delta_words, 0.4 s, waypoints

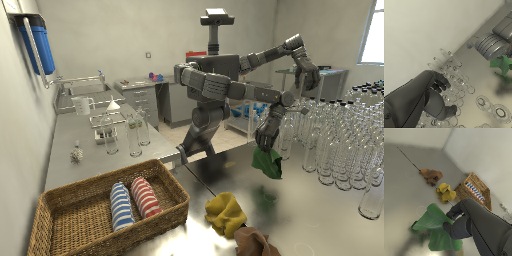R 310 429 773, 0 100 0, -74 0 -67, 0, tips 16 43 123, 20 57 126, 4 56 125, -13 50 122, -27 52 110. L 525 212 983, 0 100 0, -33 0 94, 46, tips 15 -16 124, 21 -78 125, 4 -78 125, -13 -78 122, -27 -80 110. Base. Camera 604, -2 38 93, 100 4 0

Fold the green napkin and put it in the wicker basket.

R left 50 up 26 near 37 tipnear 1 ccw 7 tipleft 1t503524488i500482492m500492496r500501500l500500500 L left 1 open 1t500501500i500500500m500500500r500500500l500500500 B500500500
